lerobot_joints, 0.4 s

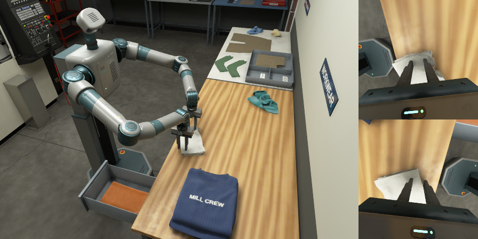R joints 72 24 -91 86 73 -80 -26, 633 -97 848, 0 0 -100, -100 -1 0, 36. L joints 70 25 -90 87 72 -81 -26, 633 106 844, 1 0 -100, 100 1 1, 36. Torso joints 787. Base. Camera 975 -1094 1941, -26 73 -63, 95 32 -2
{"right_j1.pos": 71.8, "right_j2.pos": 23.6, "right_j3.pos": -91.3, "right_j4.pos": 86.2, "right_j5.pos": 73.5, "right_j6.pos": -80.2, "right_j7.pos": -26.1, "right_grip.pos": 28, "left_j1.pos": 70.4, "left_j2.pos": 24.6, "left_j3.pos": -89.9, "left_j4.pos": 86.7, "left_j5.pos": 71.8, "left_j6.pos": -80.7, "left_j7.pos": -26.0, "left_grip.pos": 28, "t1.pos": 787.4, "forward.pos": 0.0, "left.pos": 0.0, "turn_left.pos": 0.0}

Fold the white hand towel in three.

{"right_j1.pos": 70.8, "right_j2.pos": 25.3, "right_j3.pos": -91.7, "right_j4.pos": 92.1, "right_j5.pos": 72.1, "right_j6.pos": -80.8, "right_j7.pos": -21.9, "right_grip.pos": 28, "left_j1.pos": 69.3, "left_j2.pos": 26.4, "left_j3.pos": -90.2, "left_j4.pos": 92.6, "left_j5.pos": 70.8, "left_j6.pos": -81.6, "left_j7.pos": -21.9, "left_grip.pos": 28, "t1.pos": 787.2, "forward.pos": -0.1, "left.pos": 0.0, "turn_left.pos": 0.0}
